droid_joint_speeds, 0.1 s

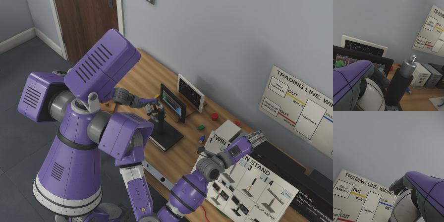R joints -23 37 69 130 41 -28 35, 354 -555 1147, 79 -22 -57, 47 -40 79, 96, tips 15 -12 123, 21 106 124, 4 106 125, -12 107 122. L joints 70 36 -81 110 27 -27 95, 433 -99 903, -17 -78 -60, -97 22 -1, 26, tips 16 -26 124, 24 -66 125, 6 -66 125, -10 -43 56. Torso joints 457. Base. Camera -533 -695 2320, 55 32 -77, 54 -84 3

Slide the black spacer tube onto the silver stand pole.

[0.00, 0.00, 0.00, 0.00, 0.00, 0.00, 0.00, 0.00, 0.000, 0.000, 0.000, 0.000, 0.000, 0.000, 0.000, 0.000, 0.000, 0.000, 0.000, 0.000, 0.00, 0.00, 0.00, 0.00, 0.00, 0.00, 0.00, 0.84, -0.012, 0.075, 0.020, 0.000, -0.039, 0.011, -0.004, -0.039, 0.015, 0.000, 0.000, 0.000, 0.000, 0.000, 0.000, 0.00]
